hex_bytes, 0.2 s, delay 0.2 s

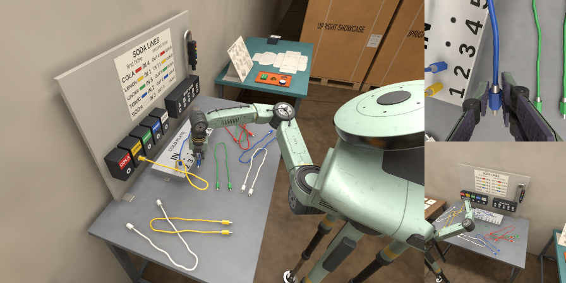R -72 801 775, -4 99 10, 100 5 -6, 16. Base. Camera 915, -1 66 75, 100 1 0

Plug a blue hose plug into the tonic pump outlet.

82A7776728147EEAC8FFF800800800
